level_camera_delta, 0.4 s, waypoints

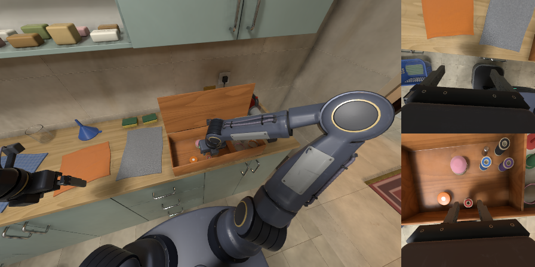R 43 560 372, -7 97 25, 96 0 27, 43. L -444 436 149, -7 97 25, 96 0 29, 110. Base. Head -16 49. Camera 657, 0 75 66, 100 0 0

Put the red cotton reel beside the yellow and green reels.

R499559499500500500500 L500500501 B500500500
